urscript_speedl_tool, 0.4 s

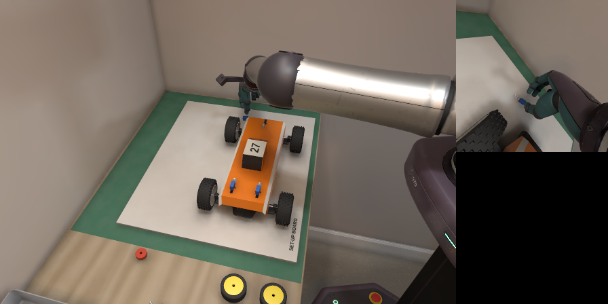R 43 697 945, 0 100 0, -13 0 99, 20, tips 15 30 124, 24 65 125, 6 66 125, -10 41 66, -21 40 59. Base. Camera 759, -2 69 72, 100 2 0

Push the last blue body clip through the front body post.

speedl(in_tool([-0.001, 0.002, 0.067, 0.01, 0.00, 0.16]), a=5)
rq_move(203)
set_thumb([0.000, -0.005, 0.000])
set_index([0.000, -0.001, 0.000])
set_middle([0.000, -0.003, 0.000])
set_ring([0.000, 0.000, 0.003])
set_little([0.000, -0.003, 0.000])
set_base([0.000, 0.000, 0.000])
